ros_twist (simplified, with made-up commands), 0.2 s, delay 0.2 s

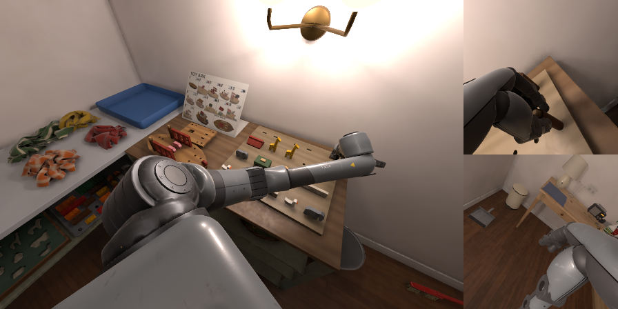R 421 -437 341, 0 0 -100, 36 -93 0, 96, tips 17 -13 122, 29 106 123, 6 107 125, -18 107 121. L 733 129 85, 0 0 -100, -95 -32 0, 9, tips 17 -34 123, 25 -60 125, 6 -59 125, -13 -40 61. Base. Head 52 46. Camera 100 63 613, 43 55 -72, 78 -62 0

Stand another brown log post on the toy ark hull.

right_twist: {linear: {x: 0.000, y: 0.000, z: 0.000}, angular: {x: 0.00, y: 0.00, z: 0.00}}
right_gripper: {position: 0.096}
right_thumb: {thumb_x: 0.000, thumb_y: 0.000, thumb_z: 0.000}
right_index: {index_x: 0.000, index_y: 0.000, index_z: 0.000}
right_middle: {middle_x: 0.000, middle_y: 0.000, middle_z: 0.000}
right_ring: {ring_x: 0.000, ring_y: 0.000, ring_z: 0.000}
left_twist: {linear: {x: -0.067, y: 0.098, z: 0.116}, angular: {x: 0.00, y: 0.00, z: 0.00}}
left_gripper: {position: 0.000}
left_thumb: {thumb_x: 0.001, thumb_y: -0.007, thumb_z: -0.001}
left_index: {index_x: 0.000, index_y: 0.000, index_z: 0.000}
left_middle: {middle_x: 0.000, middle_y: 0.000, middle_z: 0.000}
left_ring: {ring_x: 0.000, ring_y: -0.005, ring_z: -0.009}
cmd_vel: {linear: {x: 0.000, y: 0.000}, angular: {z: 0.00}}
head: {pan: 0.00, tilt: 0.00}
